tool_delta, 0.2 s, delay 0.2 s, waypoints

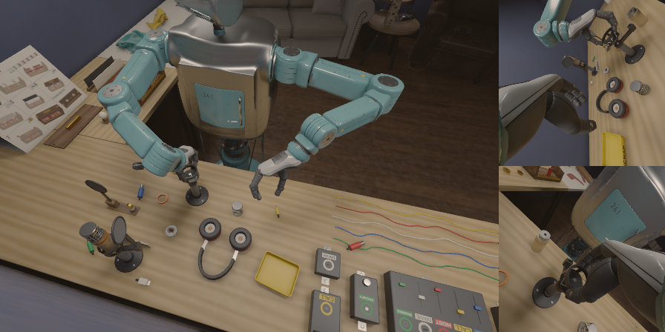R -203 654 465, 2 100 -1, 21 0 98, 51, tips 16 12 125, 21 78 125, 4 78 125. L 57 592 344, -8 92 -39, 97 16 20, 42, tips 15 -18 125, 21 -75 126, 4 -76 125. Base. Camera 823, 0 80 60, 100 0 0

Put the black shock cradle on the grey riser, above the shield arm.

R500499504501500500485t500509499i500495499m500496499 L500499500500500500500t500500500i500500500m500500500 B500500500
